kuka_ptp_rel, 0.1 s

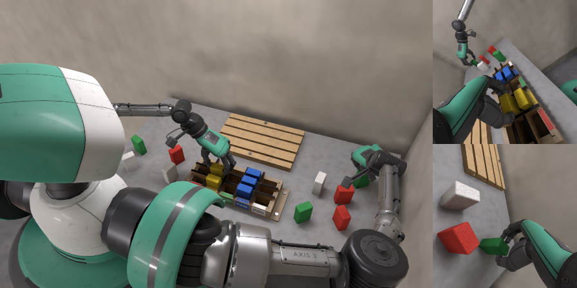R joints 60 72 -71 74 98 -34 -56, 566 -496 69, 25 -30 -92, 76 65 0, 35, tips 15 22 124, 24 72 125, 6 71 125, -10 40 66, -21 39 59. L joints 72 29 -84 100 87 -54 -24, 397 -68 92, -1 -1 -100, 0 100 -1, 40, tips 15 -19 124, 23 -74 125, 6 -74 125, -10 -42 56, -22 -42 51. Torso joints 322. Base. Camera -146 -391 882, 59 34 -73, 42 -90 -8

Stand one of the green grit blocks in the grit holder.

R: PTP_REL {A1 -0.01, A2 -0.03, A3 0.01, A4 -0.08, A5 0.06, A6 -0.01, A7 -0.08}
R: GRIP(29.4)
R: SET_thumb({thumb_x 0.0, thumb_y 5.6, thumb_z -1.1})
R: SET_middle({middle_x 0.0, middle_y -1.2, middle_z 0.0})
R: SET_ring({ring_x 0.0, ring_y 0.0, ring_z -2.1})
L: PTP_REL {A1 -0.53, A2 -0.26, A3 -0.21, A4 -0.63, A5 -0.27, A6 0.40, A7 -0.47}
L: GRIP(25.4)
